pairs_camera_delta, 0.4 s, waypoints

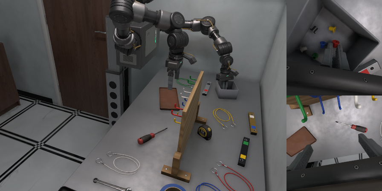R 149 -67 1125, -2 86 52, -38 47 -80, 110. L 560 -39 1593, 5 94 35, -94 16 -30, 9. Base. Camera 814, 2 -86 -52

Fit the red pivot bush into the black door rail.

R: position x=+0 y=+0 z=+0 | L: position x=-6 y=+10 z=+11 rotation rx=-0.3 ry=+2.8 rz=+2.2 grip=-1
